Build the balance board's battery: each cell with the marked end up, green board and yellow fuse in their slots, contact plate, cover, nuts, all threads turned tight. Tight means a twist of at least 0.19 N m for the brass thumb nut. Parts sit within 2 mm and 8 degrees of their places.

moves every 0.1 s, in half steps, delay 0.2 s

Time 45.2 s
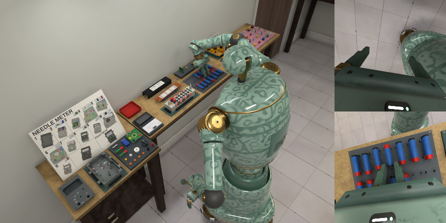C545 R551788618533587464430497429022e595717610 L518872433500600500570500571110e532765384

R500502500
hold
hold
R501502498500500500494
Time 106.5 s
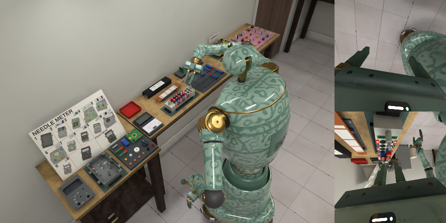C545 R516762575458564435589514457022e611731613 L518872433500600500570500571110e532765384

R558508575547468502500
R556510574547468502500
R556514574550468502500e534466499
R553518571547470502500e535470498
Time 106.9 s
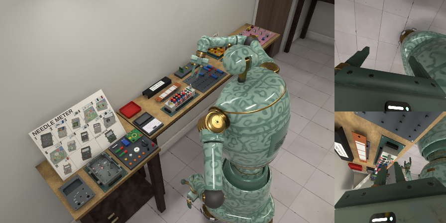C545 R529764593469584456595529489022e619721614 L518872433500600500570500571110e532765384

R550520569547470502500
R547522569549470503500
R546522568547470502500
R544522563547470502500
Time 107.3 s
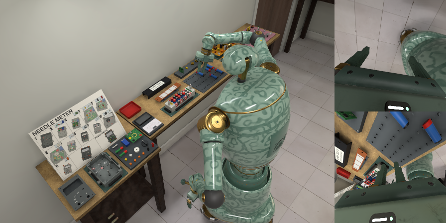C545 R540768609473595482593530521022e628717614 L518872433500600500570500571110e532765384

R544522563547470502500
R542524562547470502500
R542522562547470502500
R540522558544472502500
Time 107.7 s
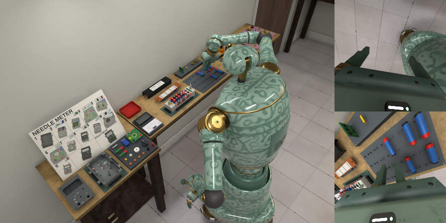C545 R548772622472596507585522547022e636717613 L518872433500600500570500571110e532765384

R532532546536476503500
R523540532526484503500
R512530517514492501500
R503514505
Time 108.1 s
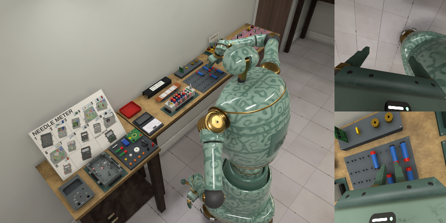C545 R556779634465589531573505569022e646720610 L518872433500600500570500571110e532765384

hold
hold
hold
R501516498
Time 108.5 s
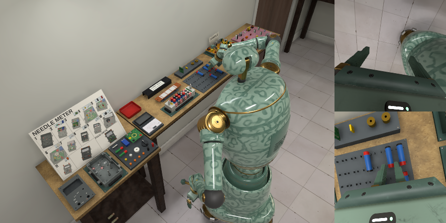C545 R558783637463586535570501571022e648722610 L518872433500600500570500571110e532765384

R501534498
R501532498
R501520498
R500508500
hold
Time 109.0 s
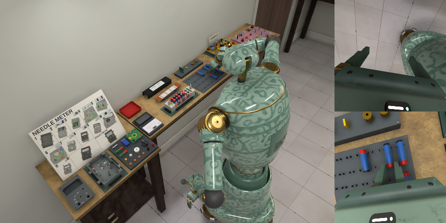C545 R558789637463586535570501571022e647724610 L518872433500600500570500571110e532765384

hold
R500504500498500499494
hold
R498504499500500500494
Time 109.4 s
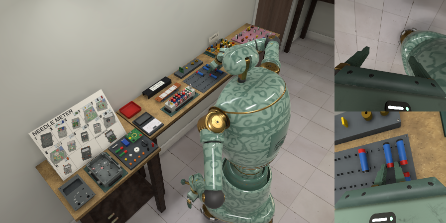C545 R558789637464586535570501571019e647724610 L518872433500600500570500571110e532765384

hold
R497484495496502499500
R492450488490504497500
R474426472479508494500
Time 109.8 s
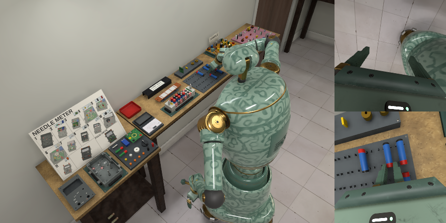C545 R558789637464586535571501571017e647724610 L518872433500600500570500571110e532765384

R455424444464516487500e432450517
R441426424453522482500e407450520
R436426417448524481500e399454514
R436432417445524482500
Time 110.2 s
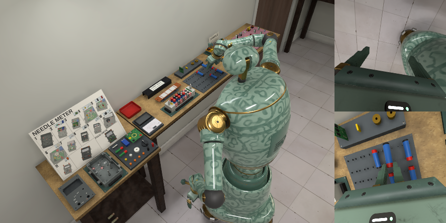C545 R551774628473594520577509564017e635715613 L518871433500600500570500571110e532765384

R436438417447524483500
R434448416448524481500
R432458415448524481500
R433468418448524484500
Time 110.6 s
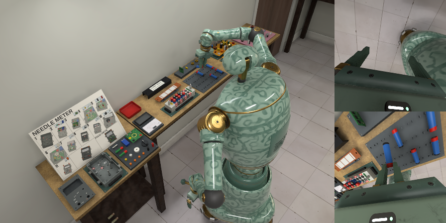C545 R539762612486598488587518546017e619710613 L518872433500600500570500571110e532765384

R434476419448524484500
R434484419448524484500
R431490419448524484500
R433492421448524484500
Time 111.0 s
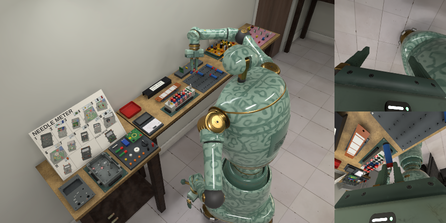C545 R523754591496585448597517519017e595713609 L518872433500600500570500571110e532765384

R433492421448524484500
R440502431456520485500
R455522448466516488500
R473528470479510494500
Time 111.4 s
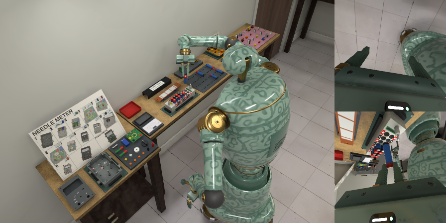C545 R510752575495564423600508500017e584721605 L518872433500600500570500571110e532765384

R490516490
R500504497499502502500
hold
hold
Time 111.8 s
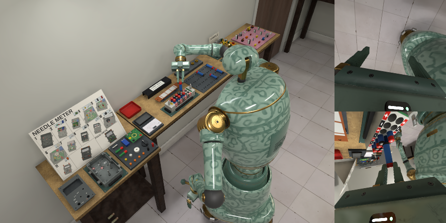C545 R503756568493550413600500492017e578729602 L518872433500600500570500571110e532765384

hold
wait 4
R502520501
R503540500499500502500
R503544500
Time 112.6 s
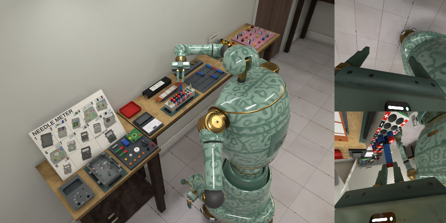C545 R504756568492550413600501491017e579730602 L518872433500600500570500571110e532765384

R502534501
R501518498
R501506498
hold
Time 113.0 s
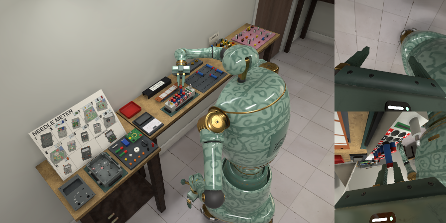C545 R504764568492549413600502491017e579733602 L518872433500600500570500571110e532765384

hold
R500520500
R501540498
R501540498
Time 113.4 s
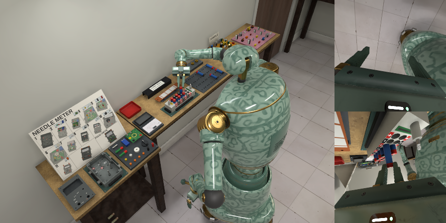C545 R504767568492549413600502491017e579735601 L518872433500600500570500571110e532765384

R502526501
hold
R501502498
hold
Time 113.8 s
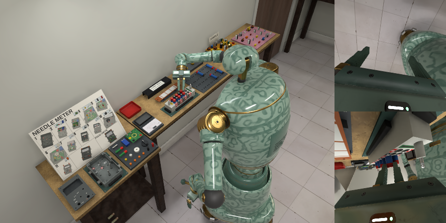C545 R504773568491549413600502491017e579738601 L518872433500600500570500571110e532765384

hold
R500498500499498502510
R500498500499498502505
R501500498500500500500
hold
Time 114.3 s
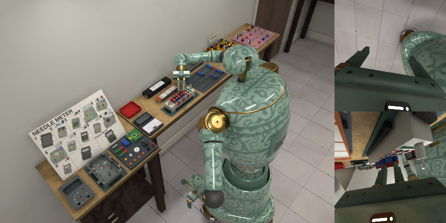C545 R504773568492549413600502492027e578738600 L518872433500600500570500571110e532765384

R502494501
R502464501
R503438505504498501500
R520446523522492508500
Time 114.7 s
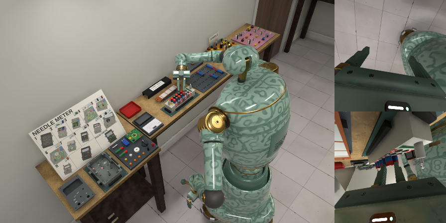C545 R504772568492549413600502492022e578738600 L518872433500600500570500571110e532765384

R537472543537484512500
R547490553544480515500
R549502554547478515500
R549504557549478516500e548448520
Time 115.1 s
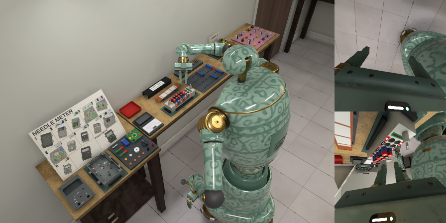C545 R510763576495567426599511503022e585726606 L518872433500600500570500571110e532765384

R548504559549478516500
R546506558547478515500
R545510559547480515500
R546514560547480515500
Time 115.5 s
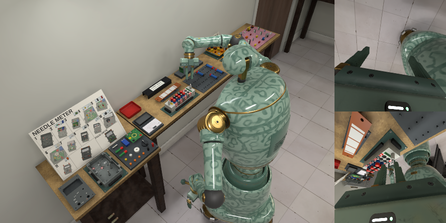C545 R519764587494587451596519522022e593718609 L518872433500600500570500571110e532765384

R548514562547478515500
R546518560547478515500
R546522560549480516500
R545524562547480515500
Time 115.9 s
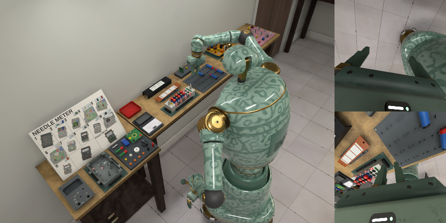C545 R529768601487598483588519543022e606712612 L518872433500600500570500571110e532765384

R545526562547480515500
R545526562547478515500
R545526556544480515500
R535534543536484513500
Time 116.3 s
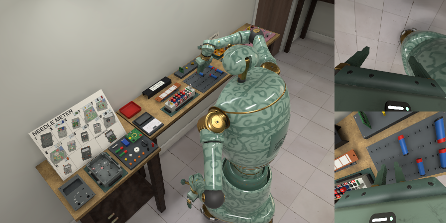C545 R540774617473594520576509564022e626714614 L518872433500600500570500571110e532765384

R525542530527488508500
R512530514515494504500
R503512505
R500504500
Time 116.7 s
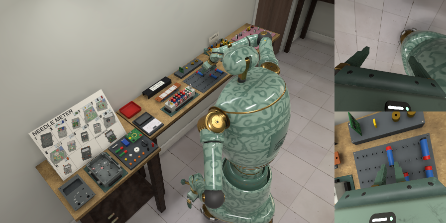C545 R545782624464586535570501571022e635719613 L518872433500600500570500571110e532765384

hold
hold
hold
R501516498
R501532498
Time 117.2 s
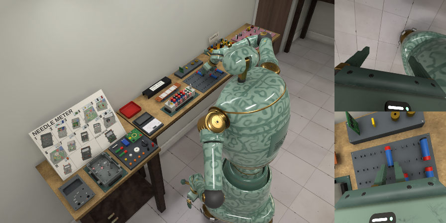C545 R545782624464586535570500571022e635719613 L518872433500600500570500571110e532765384

R501532498
R501522498
hold
hold
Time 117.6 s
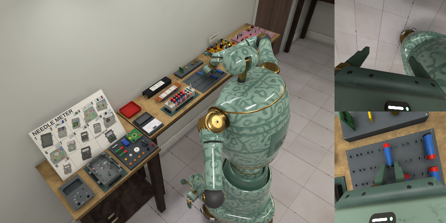C545 R545788624464586535570500571022e634721613 L518872433500600500570500571110e532765384

hold
R500500500500500500494
hold
hold
R501498498500500500494
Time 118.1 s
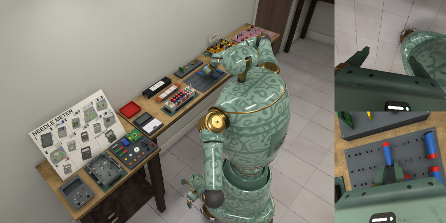C545 R545789624464586535570500571021e634722613 L518872433500600500570500571110e532765384

hold
hold
R500482500
R499452502
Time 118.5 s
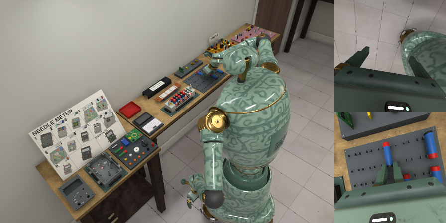C545 R545789624464586535570500571017e634722613 L518872433500600500570500571110e532765384

R495430491491504498500
R486422476478512495500
R477424461467520494500
R470430451458526495500
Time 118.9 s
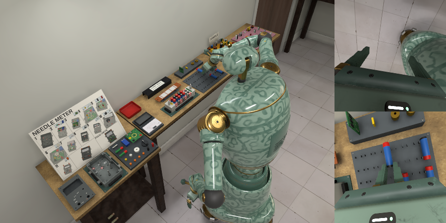C545 R545778622465588532572503569017e633716613 L518872433500600500570500571110e532765384

R467438445454528494500
R465440441452528492500
R465444441451528491500
R465450441451528494500
